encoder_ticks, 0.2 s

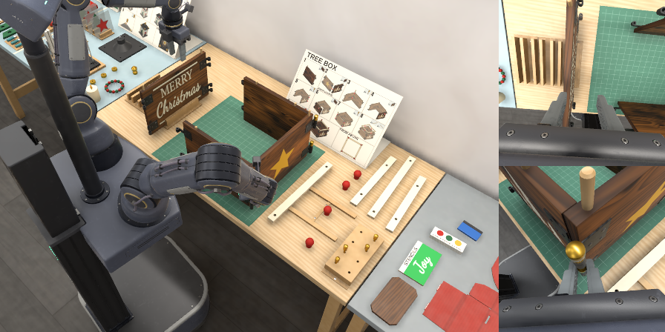R joints 64 29 28 121 19 29 -120, 370 -293 129, 31 53 -79, 87 -49 0, 13. L joints -7 22 -4 89 -20 72 18, 480 241 317, 0 0 -100, 13 -99 0, 46. Torso joints 587. Base. Camera -237 -948 1313, 43 48 -77, 75 -66 1
2777,2375,2364,3426,2262,2377,684,13,1967,2297,2005,3056,1825,2862,2250,46,587,0,0,2048

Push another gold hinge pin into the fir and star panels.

2774,2389,2361,3423,2255,2371,681,0,1967,2297,2006,3056,1825,2862,2250,46,587,0,0,2048
